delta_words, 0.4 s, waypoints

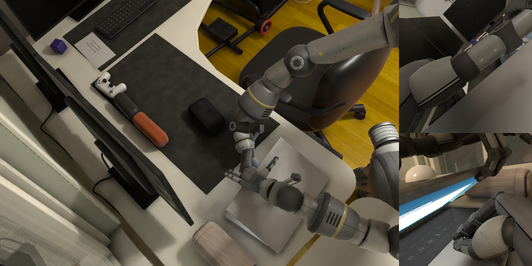R -7 1220 527, 62 52 -59, -51 -29 -81, 0, tips 12 35 104, 18 42 106, 3 41 105, -10 43 102, -17 43 91. L -64 1160 515, -36 88 31, 67 47 -57, 0, tips 104 -16 34, 17 -25 81, 5 -27 81, -11 -93 101, -30 -101 75. Camera 1252, -16 85 51, 98 18 0

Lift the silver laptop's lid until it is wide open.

R down 15 away 5 tipaway 1t500503499i500497499m500500500r499499500l494500501 L right 6 up 24 near 7 tipaway 0t500500500i498499497m498497498r500499500l500500500
